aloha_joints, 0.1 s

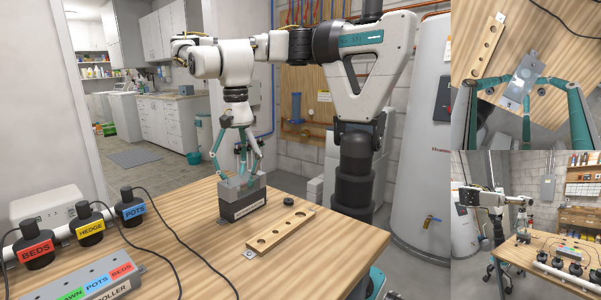R joints 96 49 -102 115 -92 82 -20, 423 -148 90, 1 -2 -100, -7 -100 2, 51, tips 0 -41 199, 23 15 198, -23 15 198. Torso joints 392. Base. Camera 858 274 365, -65 -70 -30, -71 70 -7
[1.681, 0.856, -1.784, 2.003, -1.598, 1.429, -0.357, 0.29, 0.000, -0.041, 0.199, 0.023, 0.015, 0.198, -0.023, 0.015, 0.198, 0.392, 0.000, 0.000, 0.000]

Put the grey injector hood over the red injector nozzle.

[1.677, 0.856, -1.786, 2.002, -1.604, 1.424, -0.356, 0.21, 0.000, -0.038, 0.199, 0.023, 0.013, 0.198, -0.023, 0.013, 0.198, 0.392, 0.000, 0.000, 0.000]
